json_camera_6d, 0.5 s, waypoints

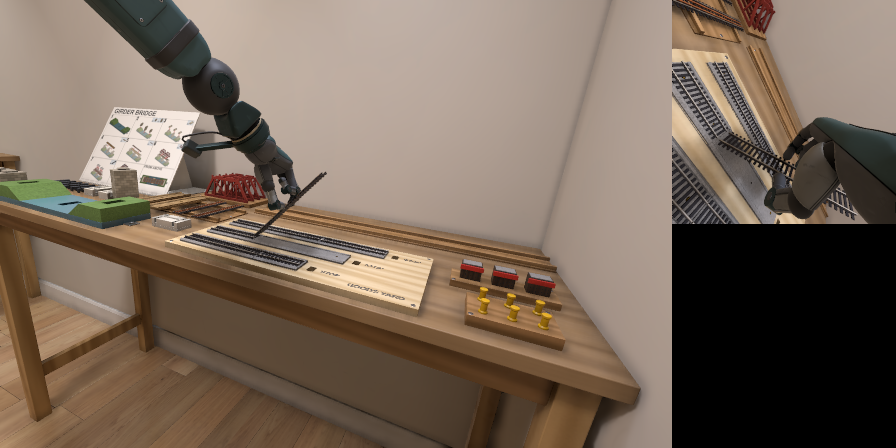R -89 -28 578, 31 94 15, 34 -26 91, 14, tips 17 27 107, 17 66 109, 6 45 65. Base. Camera 226, 8 -96 -27
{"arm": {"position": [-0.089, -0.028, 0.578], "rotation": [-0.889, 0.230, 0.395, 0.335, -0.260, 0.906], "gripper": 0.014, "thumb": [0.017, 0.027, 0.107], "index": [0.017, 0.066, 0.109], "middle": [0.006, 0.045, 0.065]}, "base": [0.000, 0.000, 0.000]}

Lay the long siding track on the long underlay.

{"arm": {"position": [-0.071, 0.022, 0.583], "rotation": [-0.877, 0.266, 0.399, 0.333, -0.263, 0.906], "gripper": 0.000, "thumb": [0.017, 0.029, 0.105], "index": [0.018, 0.060, 0.106], "middle": [0.006, 0.045, 0.065]}, "base": [0.000, 0.000, 0.000]}
